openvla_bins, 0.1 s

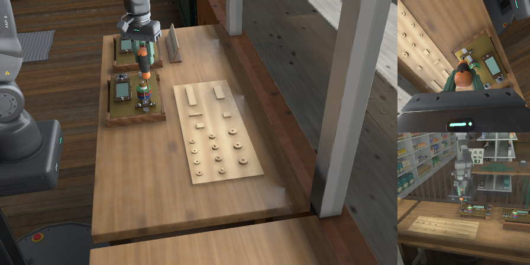R -167 -226 1309, 5 79 61, -94 -17 29, 31. Base. Camera 815, -4 -79 -61

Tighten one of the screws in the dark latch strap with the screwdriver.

128 128 128 129 147 143 0 128 128 128
